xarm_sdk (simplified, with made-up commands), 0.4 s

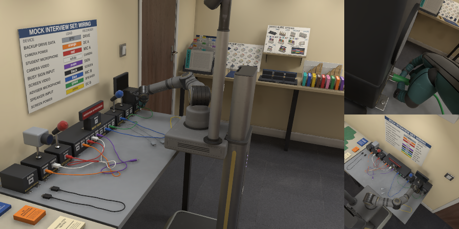R 563 -362 30, 42 -4 -91, -9 -100 0, 0, tips 12 33 89, 16 50 91, 6 37 53. Base. Camera -334 1544 806, 31 -88 -36, -94 -34 4
arm.set_servo_cartesian([562.6, -361.8, 29.9, 179.7, -25.0, -5.1])
arm.set_gripper_position(0)
arm.move_thumb(12.1, 32.6, 89.0)
arm.move_index(16.1, 50.1, 91.2)
arm.move_middle(5.5, 37.5, 52.8)
base.move(0.0, 0.0, 0.0)

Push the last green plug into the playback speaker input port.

arm.set_servo_cartesian([573.8, -358.4, 30.3, 179.8, -25.0, -4.8])
arm.move_thumb(16.8, 48.0, 80.3)
arm.move_index(18.2, 34.0, 81.1)
arm.move_middle(5.5, 37.5, 52.9)
base.move(0.1, -0.1, 0.0)
